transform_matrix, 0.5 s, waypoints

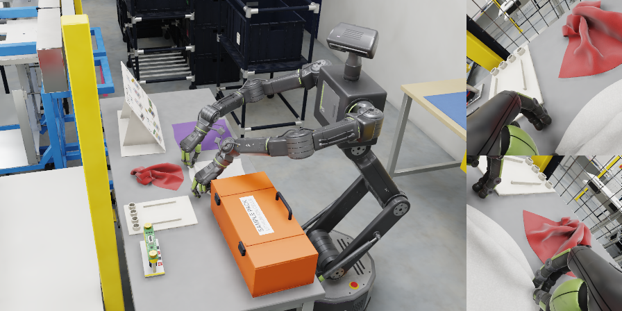R 648 -99 15, 2 1 -100, 91 42 2, 0, tips 19 44 122, 28 58 125, 9 56 125, -10 43 56, -22 42 51. L 634 109 16, -1 0 -100, -99 -14 1, 39, tips 15 -20 124, 24 -74 126, 6 -74 125, -10 -40 66, -21 -39 60. Base. Camera 965 1687 1257, -22 -80 -55, -97 25 3
right matrix: -0.420 0.907 0.016 0.648 0.908 0.420 0.008 -0.099 0.000 0.017 -1.000 0.015; gripper: 0.000; thumb: 0.019 0.044 0.122; index: 0.028 0.058 0.125; middle: 0.009 0.056 0.125; ring: -0.010 0.043 0.056; little: -0.022 0.042 0.051
left matrix: 0.140 -0.990 -0.014 0.634 -0.990 -0.140 -0.004 0.109 0.002 0.014 -1.000 0.016; gripper: 0.039; thumb: 0.015 -0.020 0.124; index: 0.024 -0.074 0.126; middle: 0.006 -0.074 0.125; ring: -0.010 -0.040 0.066; little: -0.021 -0.039 0.060
base: 0.000 0.000 0.000

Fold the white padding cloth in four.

right matrix: -0.420 0.907 0.013 0.648 0.907 0.420 0.007 -0.098 0.001 0.015 -1.000 0.014; thumb: 0.021 0.079 0.102; index: 0.020 0.038 0.117; middle: 0.005 0.037 0.114; ring: -0.010 0.042 0.056; little: -0.021 0.042 0.051
left matrix: 0.140 -0.990 -0.014 0.635 -0.990 -0.140 -0.004 0.110 0.002 0.014 -1.000 0.012; gripper: 0.034; thumb: 0.015 -0.024 0.124; index: 0.023 -0.071 0.125; middle: 0.006 -0.072 0.125; little: -0.021 -0.039 0.059
